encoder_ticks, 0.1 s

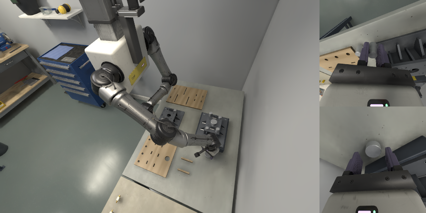R joints 62 15 -106 45 85 -54 -24, 592 -172 43, 0 0 -100, -87 50 0, 60. L joints 22 6 -100 105 21 -94 72, 119 -77 62, -1 -1 -100, 50 86 -1, 21. Torso joints 595. Base. Camera 556 -600 1022, -34 55 -76, 91 38 -13
2751,2218,838,2565,3015,1430,1774,60,2299,2122,915,3238,2288,982,2862,21,595,0,0,2048

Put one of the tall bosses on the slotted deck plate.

2751,2218,838,2566,3015,1430,1775,60,2342,2136,951,3305,2338,926,2856,0,594,0,0,2048
